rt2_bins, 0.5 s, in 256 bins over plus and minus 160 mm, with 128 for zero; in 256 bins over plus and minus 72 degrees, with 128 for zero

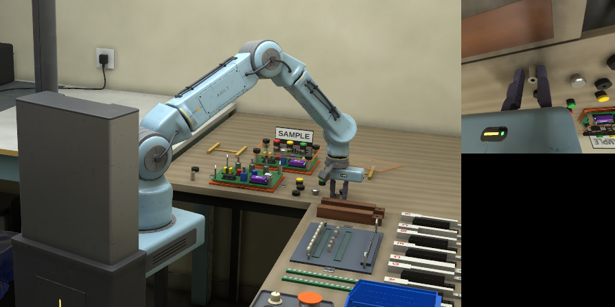R 597 -278 21, 0 0 -100, -24 97 0, 23. Base. Camera -1338 -1069 775, 82 48 -30, 52 -85 4

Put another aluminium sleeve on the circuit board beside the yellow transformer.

0 128 128 128 128 128 128 255 128 128 128
